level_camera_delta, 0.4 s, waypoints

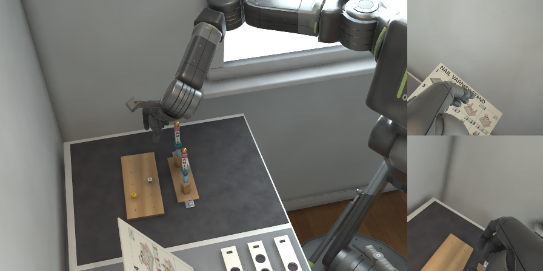R -143 893 890, -23 97 -10, -32 3 95, 16, tips 17 25 106, 17 69 108, 6 44 74, -10 40 66, -22 39 60. L 225 701 392, -64 18 75, 76 -1 65, 96, tips 15 12 123, 21 -106 124, 4 -106 125, -13 -107 122, -28 -104 102. Base. Camera 1088, 0 71 71, 100 0 0

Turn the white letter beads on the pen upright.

R587495472481469543501t500500500i500500500m500500500r500500500l500500499 L501500500500500500500 B500500500
